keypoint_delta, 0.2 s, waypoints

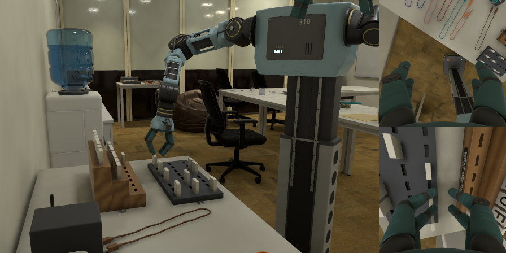R -119 347 1211, -19 98 -6, -92 -20 -33, 19, tips 19 -18 131, 19 18 131, -19 18 131, -19 -18 131. L 279 -93 698, 0 100 0, -77 0 64, 112, tips 19 66 131, 19 -66 131, -19 -66 131, -19 66 131. Base. Camera 468, 0 20 98, 100 -1 0

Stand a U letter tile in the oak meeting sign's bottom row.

R563509467494499497502500500t500500500i500500500m500500500r500501500 L500500500500500500500500500 B500500500
